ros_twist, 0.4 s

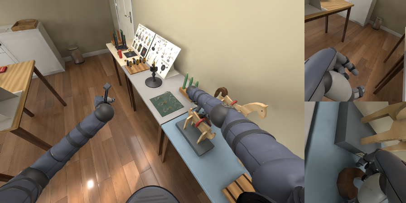R 558 -393 18, -43 4 -90, -10 -100 0, 56, tips 15 -2 124, 15 95 126, 6 43 74, -10 40 66, -22 39 59. L 605 196 212, 72 -29 -63, -36 -93 1, 13, tips 15 -27 124, 15 -66 125, 6 -44 74, -10 -41 66, -21 -39 59. Base. Camera 129 -6 690, 67 -6 -74, -8 -100 0

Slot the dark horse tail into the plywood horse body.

right_twist: {linear: {x: 0.000, y: 0.001, z: -0.001}, angular: {x: 0.00, y: 0.00, z: 0.00}}
right_gripper: {position: 0.050}
right_thumb: {thumb_x: 0.000, thumb_y: 0.012, thumb_z: 0.000}
right_index: {index_x: -0.001, index_y: -0.008, index_z: 0.000}
right_middle: {middle_x: 0.000, middle_y: 0.000, middle_z: 0.000}
right_ring: {ring_x: 0.000, ring_y: 0.000, ring_z: 0.000}
right_little: {little_x: 0.000, little_y: 0.000, little_z: 0.000}
left_twist: {linear: {x: 0.000, y: 0.000, z: 0.000}, angular: {x: 0.00, y: 0.00, z: 0.00}}
left_gripper: {position: 0.013}
left_thumb: {thumb_x: 0.000, thumb_y: 0.000, thumb_z: 0.000}
left_index: {index_x: 0.000, index_y: 0.000, index_z: 0.000}
left_middle: {middle_x: 0.000, middle_y: 0.000, middle_z: 0.000}
left_ring: {ring_x: 0.000, ring_y: 0.000, ring_z: 0.000}
left_little: {little_x: 0.000, little_y: 0.000, little_z: 0.000}
cmd_vel: {linear: {x: 0.000, y: 0.000}, angular: {z: 0.000}}
